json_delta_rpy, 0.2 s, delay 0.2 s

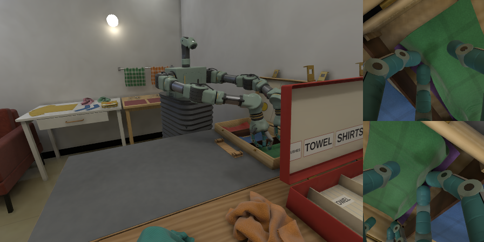R 683 23 51, 25 15 -96, -94 26 -21, 26, tips 0 -39 147, 11 6 147, -11 6 147. L 720 181 52, 24 13 -96, 94 -26 20, 26, tips 0 39 147, 10 -6 147, -10 -6 147. Base. Camera 1098 -756 484, -79 51 -34, 56 83 -3

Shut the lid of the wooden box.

{"right": {"position": {"x": 0.8, "y": 0.2, "z": 15.9}, "grip": 0.18}, "left": {"position": {"x": -0.2, "y": 0.8, "z": 16.0}}}
